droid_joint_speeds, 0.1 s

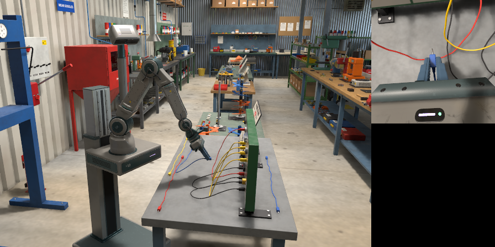R joints -25 25 -3 130 -23 -11 19, 522 203 105, 51 27 -82, 47 -89 0, 12. Torso joints 511. Base. Camera 1415 -1191 773, -58 77 -28, 80 60 0

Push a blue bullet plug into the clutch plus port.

[-0.42, 0.13, -0.16, -0.24, 0.28, 0.13, 0.00, 1.00, 0.000, 0.000, 0.000, 0.00]
